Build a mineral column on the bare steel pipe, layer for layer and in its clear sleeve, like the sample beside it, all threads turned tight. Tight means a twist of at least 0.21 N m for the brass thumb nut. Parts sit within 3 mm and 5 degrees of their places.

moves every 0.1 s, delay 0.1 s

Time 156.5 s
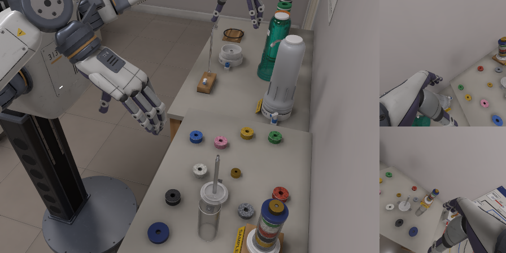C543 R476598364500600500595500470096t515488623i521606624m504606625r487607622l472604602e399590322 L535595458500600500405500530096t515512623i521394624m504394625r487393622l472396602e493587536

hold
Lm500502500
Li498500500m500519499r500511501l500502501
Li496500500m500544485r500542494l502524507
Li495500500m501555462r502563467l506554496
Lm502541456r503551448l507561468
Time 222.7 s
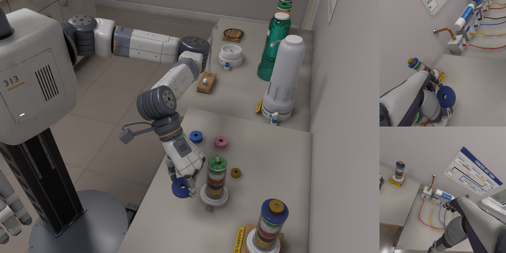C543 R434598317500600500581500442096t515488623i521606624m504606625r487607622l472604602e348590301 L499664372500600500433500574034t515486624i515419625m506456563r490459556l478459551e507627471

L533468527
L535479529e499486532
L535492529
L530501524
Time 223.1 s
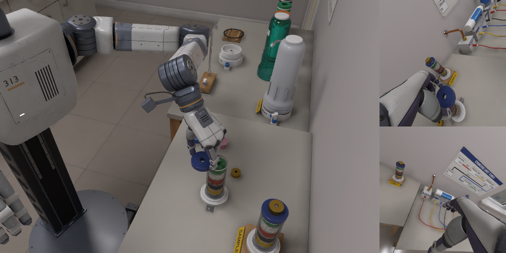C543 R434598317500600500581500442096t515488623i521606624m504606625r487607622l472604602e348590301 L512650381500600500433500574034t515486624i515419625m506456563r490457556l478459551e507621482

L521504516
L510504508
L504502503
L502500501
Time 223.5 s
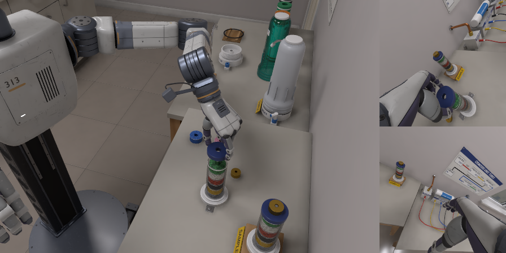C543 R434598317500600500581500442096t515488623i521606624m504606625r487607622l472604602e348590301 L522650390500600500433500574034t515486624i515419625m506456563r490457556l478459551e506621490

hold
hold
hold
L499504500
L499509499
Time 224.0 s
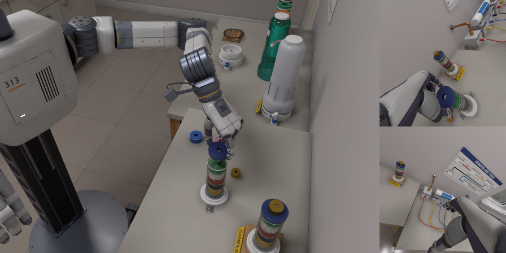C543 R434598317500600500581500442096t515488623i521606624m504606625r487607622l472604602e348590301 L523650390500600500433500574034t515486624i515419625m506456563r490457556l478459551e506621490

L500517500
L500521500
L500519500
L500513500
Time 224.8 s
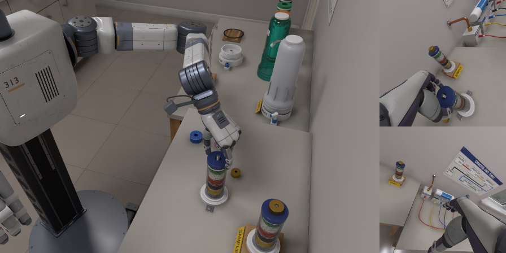C543 R434598317500600500581500442096t515488623i521606624m504606625r487607622l472604602e348590301 L523659390500600500433500574034t516486624i515419625m506456563r490457556l478459551e506625491

Lt500492499i501508499
L500499500t499500500i500501500
L500498501t500502500i500498500
L500497500t500504500i500496500
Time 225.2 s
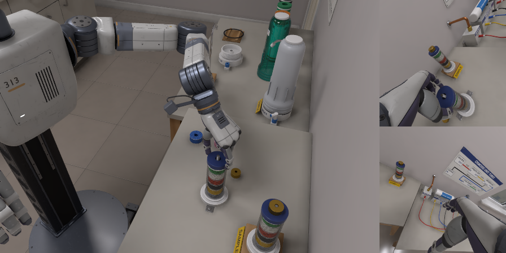C543 R434598317500600500581500442096t515488623i521606624m504606625r487607622l472604602e348590301 L523659390500600500433500574035t516487624i515418625m506456563r490457556l478459551e506625491

L500494500t500508500i500493500m500501503r500501502l500501502
L501491501m500500506r500503503l500501504
L505487505i500497500m500500506r500502506l500501503
L511489511m500500506r500501504l501501505
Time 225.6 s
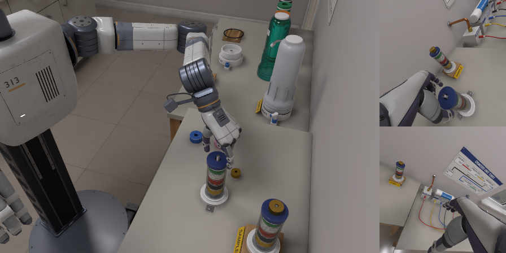C543 R434598317500600500581500442096t515488623i521606624m504606625r487607622l472604602e348590301 L523657390500600500433500574045t516494625i515411625m506456566r490458558l478459553e506624491

L517507517t499500500m500500505l501501504
L521529522m500500504r500500502l501501504
L522544524m500500503r500500502e491511524
L522544524r500500502e491508522
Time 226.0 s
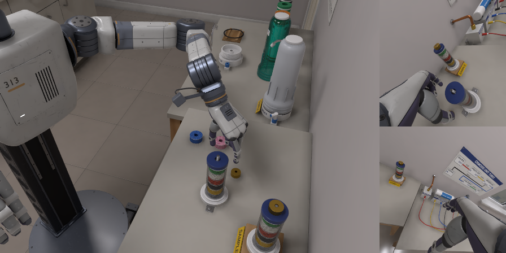C543 R434598317500600500581500442096t515488623i521606624m504606625r487607622l472604602e348590301 L529659396500600500433500574047t515495625i515411625m506456573r490460562l479461558e504625496

L522544523r500500502
L521544523r500500502
L518542519r500500502
L514538515
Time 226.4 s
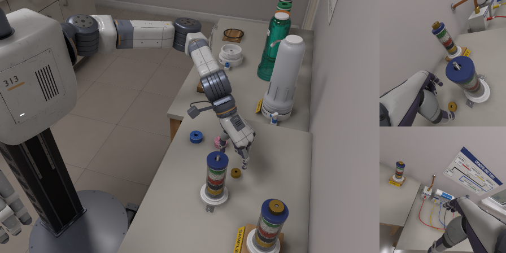C543 R434598317500600500581500442096t515488623i521606624m504606625r487607622l472604602e348590301 L537677405500600500433500574047t515495625i515411625m506456574r490460565l479461559e501629504

L509529509
L505518505
L501508501
L500504500
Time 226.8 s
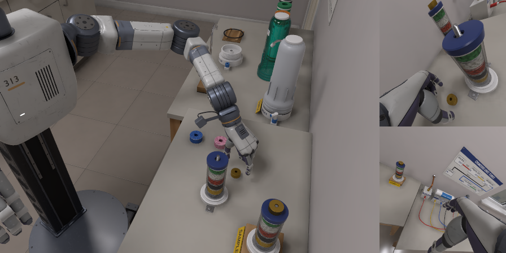C543 R434598317500600500581500442096t515488623i521606624m504606625r487607622l472604602e348590301 L542689410500600500433500574047t515495625i515411625m506456574r490460566l479461559e499632506

hold
hold
hold
L499501499t500496500i500505500
L499502499
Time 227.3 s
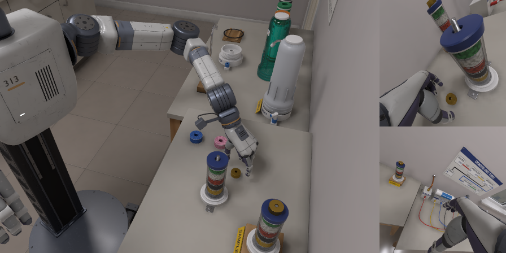C543 R434598317500600500581500442096t515488623i521606624m504606625r487607622l472604602e348590301 L542690410500600500433500574047t515495625i515411625m506456574r490460566l479461559e499633506

L499503499i500505500
L500503500t500497500i500505500
L500504500t500497500i500505500
L500504500t500497500i500505500
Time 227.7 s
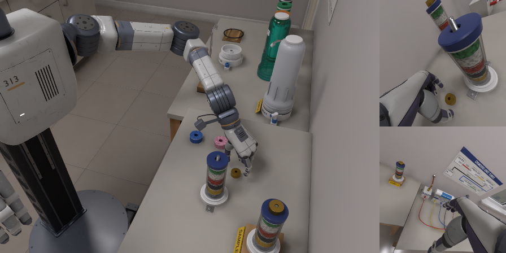C543 R434598317500600500581500442096t515488623i521606624m504606625r487607622l472604602e348590301 L541691409500600500433500574040t515492625i515416625m506456574r490460566l479461559e499633506

L500504500t500497500i500505500
L500504500t500497500i500505500
L500509500t500496500i500505500
L500514500t500496500i500505500
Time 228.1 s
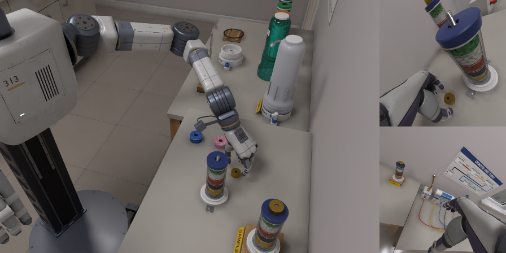C543 R434598317500600500581500442096t515488623i521606624m504606625r487607622l472604602e348590301 L541692409500600500433500574034t515488625i515423625m506456574r490460566l479461559e499634506

L500515500t500496500i500505500
L500510500t500496500i500505500
Lt500495500i500505500
L500502500t500495500i500505500
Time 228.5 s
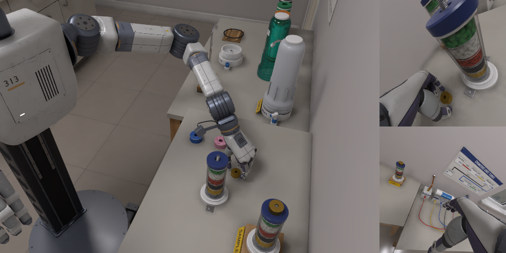C543 R434598317500600500581500442096t515488623i521606624m504606625r487607622l472604602e348590301 L541697409500600500433500574025t515483625i515429625m506456574r490460566l479461559e499636505

Lt500495500i500505500
Lt500495500i500505500
Lt500495500i500505500
Lt500499500i500501500
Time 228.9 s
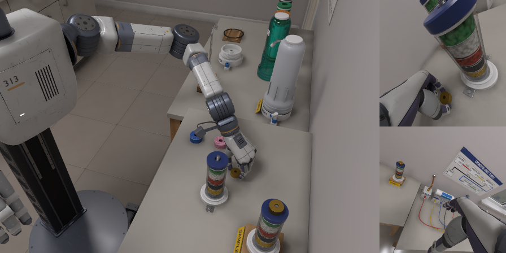C543 R434598317500600500581500442096t515488623i521606624m504606625r487607622l472604602e348590301 L541698409500600500433500574018t515478625i515434626m506456574r490460566l479461559e499636505

Lt501494498i501506498m500500499r500500499
Lt501488497i502512496m500500497r500500497l500500498
Lt501485496i502514495l501500497
Lm500500497r500500497
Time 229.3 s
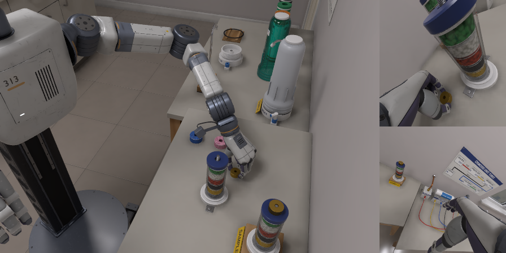C543 R434598317500600500581500442096t515488623i521606624m504606625r487607622l472604602e348590301 L541698409500600500433500574015t515476624i516436625m506456573r490460565l479461559e499636505

Lt501485497m500500497r500500497l501499497
L500496500500499500500i502513496m500500497r500500497
L500490500500498500500m500500497r500500497l500500498
L500477500500495500500m500500497r500500497l500500498
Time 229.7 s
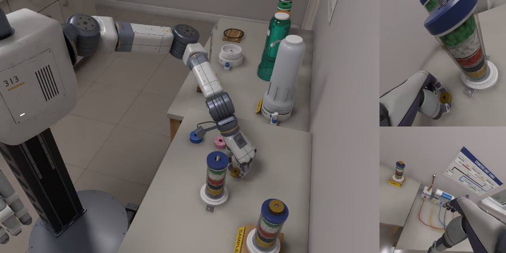C543 R434598317500600500581500442096t515488623i521606624m504606625r487607622l472604602e348590301 L541697409500600500432500574015t515476624i516436625m506456569r490460561l479460555e499636505

L500463500500493500500
L499450498500490500500m500500497r500499498l500499498e504482501
L496444496500488500500
L492442491500487500500m500500497r500499498l500499498
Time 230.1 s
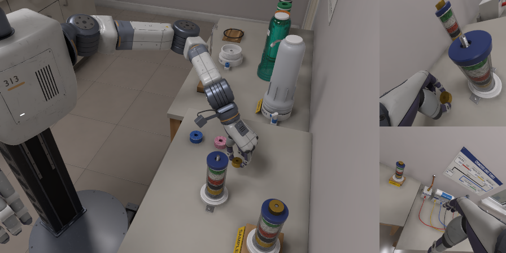C543 R434598317500600500581500442096t515488623i521606624m504606625r487607622l472604602e348590301 L541682409500600500425500566015t515476624i516436625m506456565r490459558l479460553e499632506

L487444485500486500500
L483446480501486500500
L480448477501485500500m500499499r499498499l500499500e513483467
L476457474500485500500e512485462
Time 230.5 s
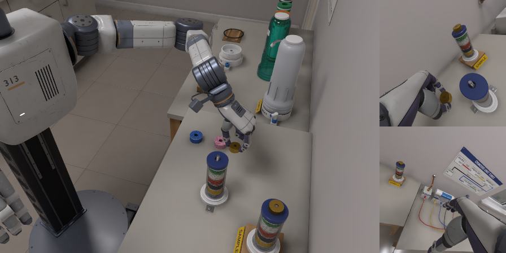C543 R434598317500600500581500442096t515488623i521606624m504606625r487607622l472604602e348590301 L536660403500600500413500550015t515476624i516436625m506456563r491459556l478459551e503626499

L472472469500485500500e511489456
L473488470500487500500e508494459
L481499478501491500500e504500468
L490502488e501502482
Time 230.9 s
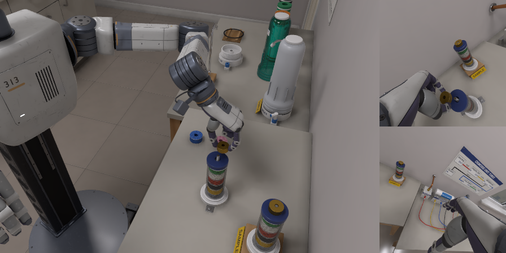C543 R434598317500600500581500442096t515488623i521606624m504606625r487607622l472604602e348590301 L526650392501600500405501533015t515476624i516436625m506455562r490457556l478458551e507621484

L496503495500498501500e500502492
L498502499e500500497
L500501500500500500500e500500499
L500500500e500500500
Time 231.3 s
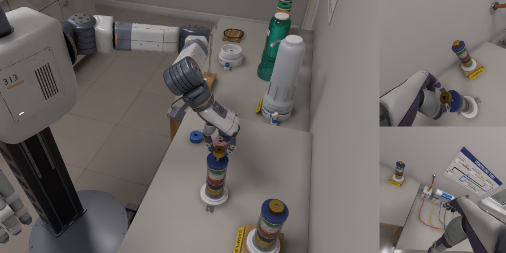C543 R434598317500600500581500442096t515488623i521606624m504606625r487607622l472604602e347589301 L524651390500600500405500530015t515476624i516436625m506455562r490457556l478458551e507622479

Le500500499
hold
hold
L500502500
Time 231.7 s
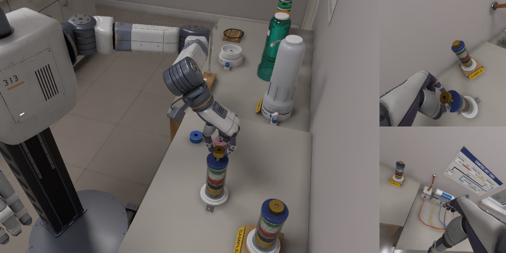C543 R434598317500600500581500442096t515488623i521606624m504606625r487607622l472604602e348590301 L524651390500600500405500530015t515476624i516436625m506455562r490457556l478458551e507622479

L499504500
L499506500
L500506500
L500506500
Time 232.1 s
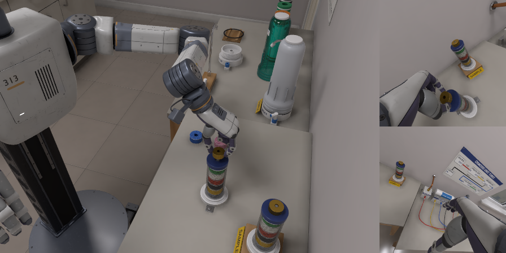C543 R434598317500600500581500442096t515488623i521606624m504606625r487607622l472604602e348590301 L524653390500600500405500530015t515476624i516436625m506455562r490457556l478458551e507623479

L500506500
L500505500
L500503500
hold
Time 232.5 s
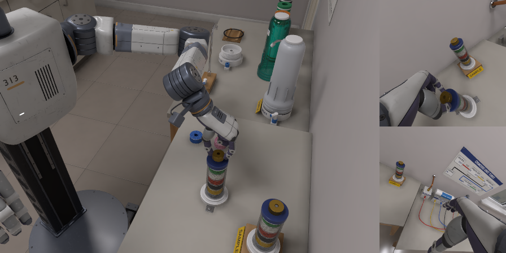C543 R434598317500600500581500442096t515488623i521606624m504606625r487607622l472604602e348590301 L524655390500600500405500530015t515476624i516436625m506455562r490457556l478458551e507624479

hold
L500500500500513500500
L500500500500527500500t502482495i502516495
L500500500500538500500t502481495i502517495e497497527
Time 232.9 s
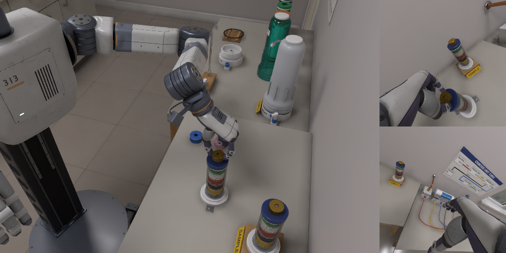C543 R434598317500600500581500442096t515488623i521606624m504606625r487607622l472604602e348590301 L524655390500600500408500540015t516476624i516436625m506455562r490457556l478458551e507624480

L500500499500541500500
L500499499500543500500t500482495
L500500499499540500500i503518494
L500499499499527500500
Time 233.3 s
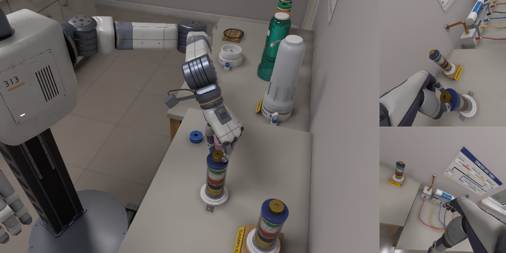C543 R434598317500600500581500442096t515488623i521606624m504606625r487607622l472604602e348590301 L523655390500600501443499582014t517475624i515436625m506455562r490457556l478458551e506624490

hold
hold
hold
L501501498t499491498i501509498
L503502496t500499500i500500501
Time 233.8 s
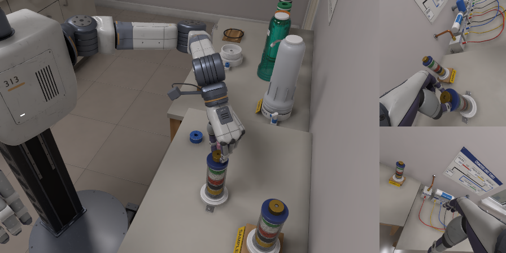C543 R434598317500600500581500442096t515488623i521606624m504606625r487607622l472604602e348590301 L523655389500600500457500590015t517475624i515436625m506455562r490457556l478458551e505624492

L513503492t500502500i500497500
L523503489t500502500i500495500
L524503482t498505499i500487499m500500502r500501502l500501501
L516503475t497502499i500487500m500502507r500503503l501502505
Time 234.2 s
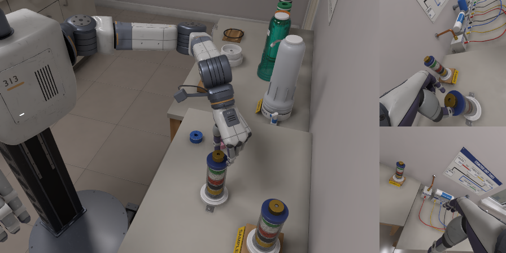C543 R434598317500600500581500442096t515488623i521606624m504606625r487607622l472604602e348590301 L529655387500600500457500590029t517488625i515433625m506455562r490457556l478458551e506625489

L499502473t499500499i500490500m500501508r500502506l500501503
L484500477m500501507r500501504l501501505
L474499490t505497500m500500505l501501504e501497494
L471500502t510500501r500500502
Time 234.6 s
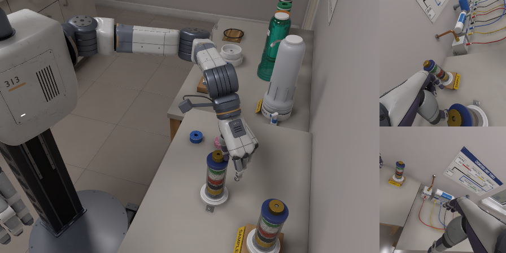C543 R435598317500600500581500442096t515488623i521606624m504606625r487607622l472604602e348590301 L529656378501600500457500590031t506485623i515421625m506457571r490460562l478460556e507625481

L478501516t512507502m500500502r500500502l500501502
L491503526t509512502r500500502
L508502526t503511501m500500501r500500502l500500501
L520502518t499508500r500500502
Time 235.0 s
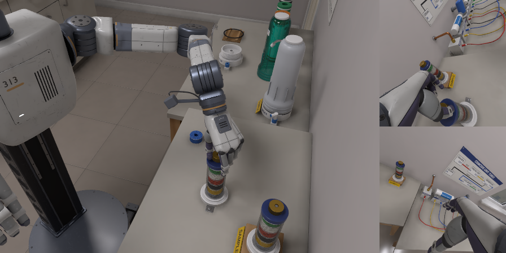C543 R434598317500600500581500442096t515488623i521606624m504606625r487607622l472604602e348590301 L522655384501600500457500590033t520487625i515421625m506457574r490460564l478461559e506624486

L524501502t497504500r500500502
L521500489t496500500
L510500478t496498500
L499500475t497493500
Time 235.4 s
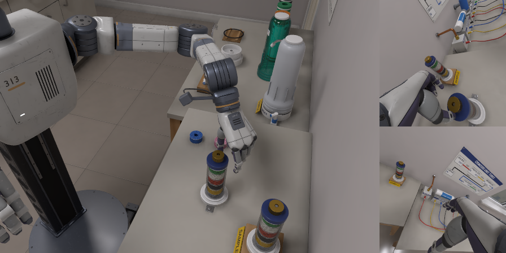C543 R434598317500600500581500442096t515488623i521606624m504606625r487607622l472604602e348590301 L531656385500600500457500590043t516497624i515421625m506457574r490460566l478461559e506625487

L485500479t501490500
L475499487t507489500
L471500501t512492501
L474500513t517500502e498498517
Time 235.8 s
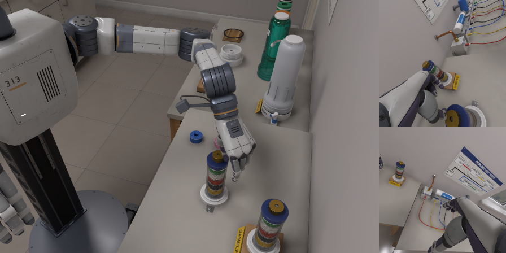C543 R435598317500600500581500442096t515488623i521606624m504606625r487607622l472604602e348590301 L527656378501600500458500591025t504479622i515421625m506457574r490460566l478461559e507625481

L488501524t513509502
L506501527t507512501
L520502518t502510501
L526501505t497508500
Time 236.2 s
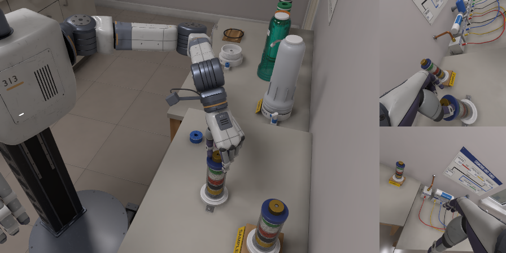C543 R434598317500600500581500442096t515488623i521606624m504606625r487607622l472604602e348590301 L524655386501600500457500590031t525485624i515421625m506457574r490460566l478461559e506624488

L522501489t496504500
L514500479t495499500
L499500475t494493500
L486500476t497488500
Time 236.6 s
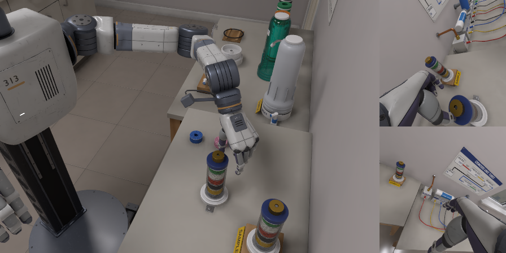C543 R434598317500600500581500442096t515488623i521606624m504606625r487607622l472604602e348590301 L531656383500600500457500590045t515499624i515421625m506457574r490460566l478461559e506625485

L475500486t503487501
L471499498t510487501
L475498510t516488502
L483498518t524492503e497498522
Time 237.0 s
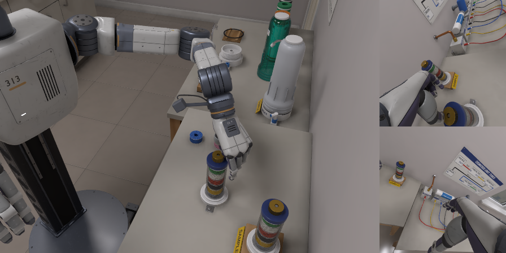C543 R435598317500600500581500442096t515488623i521606624m504606625r487607622l472604602e348590301 L527656380501600500458500591034t494488621i515421625m506457574r490460566l478461559e507625482

L495499518t527499503e497498520
L505500514t528507504e498497513
L513499501500499501500t527506502
L517500488t523502500
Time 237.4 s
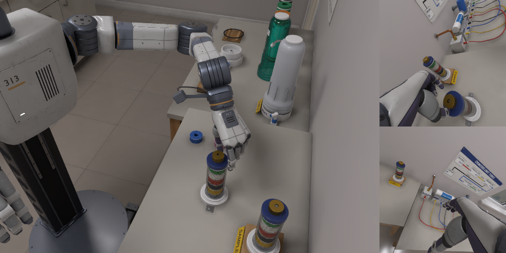C543 R434598317500600500581500442096t515488623i521606624m504606625r487607622l472604602e348590301 L527656388501600500458500591030t513484624i515421625m506457574r490460566l478461559e506624489

L510501476t515500499
L499500472t510493499
L484500475t508486500
L472500482t512484500
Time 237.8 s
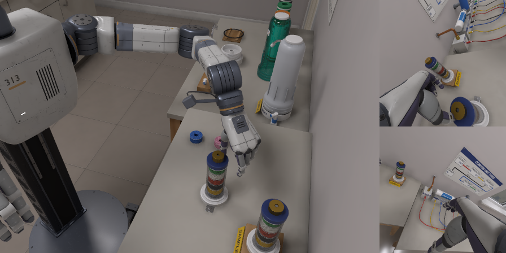C543 R435598317500600500581500442096t515488623i521606624m504606625r487607622l472604602e348590301 L532656383500600501458499591044t517498624i515421625m506457574r490460566l478461559e507624483

L467500495t517486500
L469500508t524493500
L486500522t515504500
L505497526t495504500
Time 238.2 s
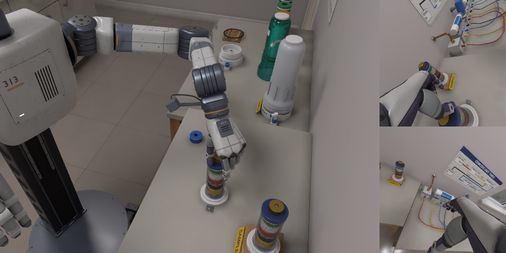C543 R434598316500600500581500442096t515488623i521606624m504606625r487607622l472604602e348590301 L522656381500600500458500591026t528479624i515421625m506457574r490460566l478461559e507625483

L515490520t488506501
L515480510t487505501
L510481503t491503500
L503490500t495501500
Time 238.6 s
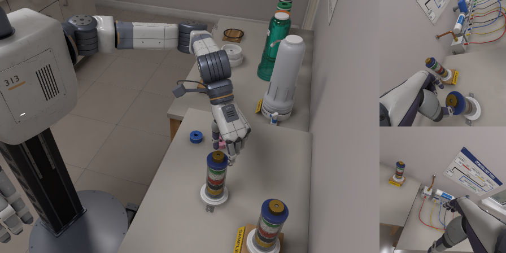C543 R435598317500600500581500442096t515488623i521606624m504606625r487607622l472604602e348590301 L527651388500600500457500590032t518486625i515421625m506457574r490460566l478461559e506623490

Lt498500500
hold
L500501500
hold
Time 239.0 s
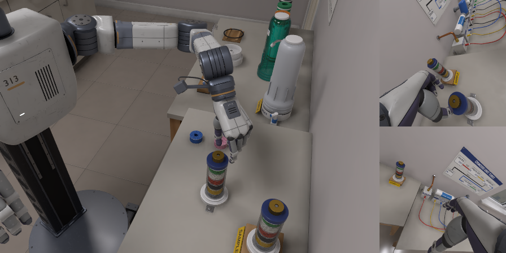C543 R434598317500600500581500442096t515488623i521606624m504606625r487607622l472604602e348590301 L527649388500600500457500590032t515486625i515421625m506457574r490460566l478461559e506622489

hold
hold
L499501500
hold
hold
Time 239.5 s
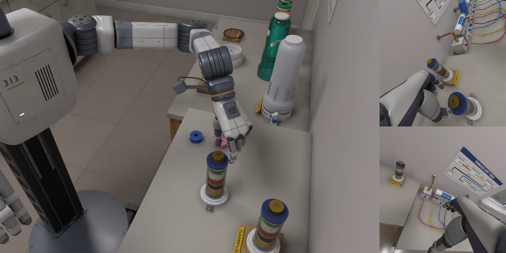C543 R434598317500600500581500442096t515488623i521606624m504606625r487607622l472604602e348590301 L527650388500600500457500590032t515486625i515421625m506457574r490460566l478461559e506622489

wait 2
Lt500503500i500495501m500500504
Lt500511501i503488501m499498521
Lt500520500i505479500m498476542
Lt500522498i506480498m500445544
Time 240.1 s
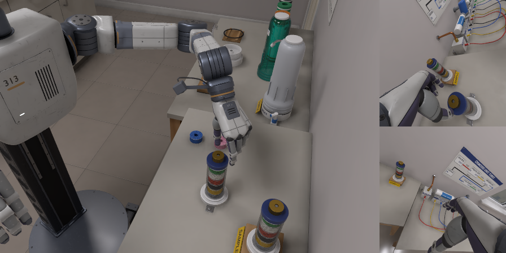C543 R434598317500600500581500442096t515488623i521606624m504606625r487607622l472604602e348590301 L527650388500600500457500590038t515489625i516416626m506458581r490460566l478461559e506622489

Lt500516497i506488498m501446528
Lt500508498i504493498m502461508
Lm501482500
Lm500492500
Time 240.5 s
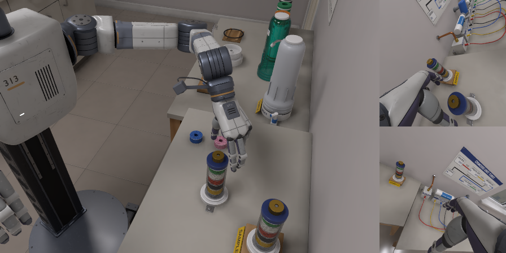C543 R434598317500600500581500442096t515488623i521606624m504606625r487607622l472604602e348590301 L527650388500600500457500590096t515512623i523395624m506399625r490460566l478461559e506622489

hold
hold
L496505502500497500500t500486502i500513502m500509500
L492511504500494500500t500483502i500517502m500512500
L490514505500489500500t500485501m500511500e498502508
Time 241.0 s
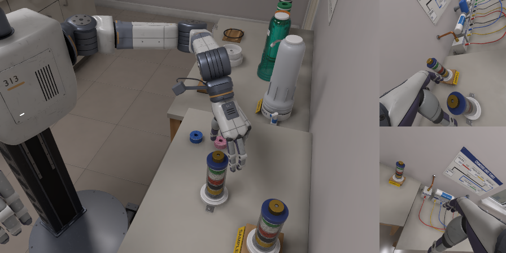C543 R434598317500600500581500442096t515488623i521606624m504606625r487607622l472604602e348590301 L526650388500600500456500590096t515509624i524397625m506395626r490460566l478461559e506623490

L491513505500483500500t500490500i500510500m500512500e499501505
L493509503500468500500t500489500i500509500m500512500e502498491
L497505501500454500500t500488500i500510500m500512500
L499499498500446500500t500496500i500510500m500512500
